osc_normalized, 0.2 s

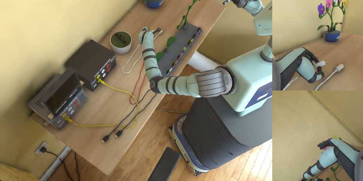R 489 -128 325, 7 99 12, 98 -9 19, 81, tips 13 -10 103, 18 89 104, 3 90 105. L 638 184 40, 12 -63 -77, -98 -19 0, 4, tips 14 -26 90, 16 -48 92, 6 -37 54. Base. Camera -211 701 1182, 41 -20 -89, -44 -90 0

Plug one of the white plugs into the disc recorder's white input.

[0.000, 0.000, 0.000, 0.000, 0.000, 0.000, -1.00, 0.000, 0.000, 0.000, 0.000, 0.000, 0.000, 0.000, 0.000, 0.000, -0.001, -0.003, 0.003, 0.000, 0.000, 0.000, 1.00, 0.000, 0.000, 0.000, 0.000, 0.000, 0.000, 0.000, 0.000, 0.000, 0.000, 0.000, 0.000]
